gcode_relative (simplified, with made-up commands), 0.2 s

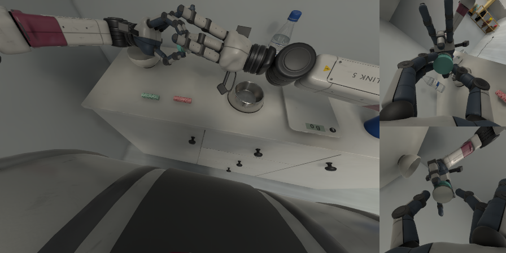R 579 78 210, 22 97 -4, -66 18 73, 52, tips 0 -36 145, 23 103 129, 0 34 147, -23 99 132. L 592 106 205, -24 -96 11, -56 5 -83, 31, tips 0 25 144, 23 -18 146, 0 -24 146, -23 -77 145. Camera 243 13 405, 45 9 -89, 20 -98 0

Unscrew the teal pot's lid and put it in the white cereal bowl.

T1 G91 G1 X0.0 Y0.0 Z0.0 A0.0 B0.0 C-0.5 S52.5
T2 G91 G1 X0.0 Y0.0 Z0.0 A0.0 B0.0 C0.0 S16.4
